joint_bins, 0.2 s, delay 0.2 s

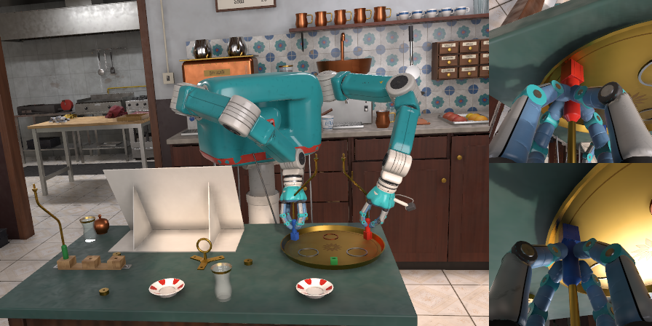R joints 90 9 -111 107 -116 71 -57, 306 -33 51, 26 -15 -95, 96 7 25, 14, tips 0 -13 122, 13 0 123, 0 14 123, -14 0 122. L joints 84 38 -115 80 -51 50 29, 430 169 54, -29 -23 -93, 96 -12 -27, 6, tips 0 6 120, 6 0 121, 0 -13 121, -16 0 122. Torso joints 487. Base. Camera 1544 -692 575, -90 37 -22, 39 92 -7

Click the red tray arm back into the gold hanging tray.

128 128 128 128 128 128 128 78 128 121 129 136 128 128 128 136 128 120 128 128 128 128 128 128 128 128 128 0 128 128 128 129 128 128 128 128 128 128 128 128 128 128 128 128
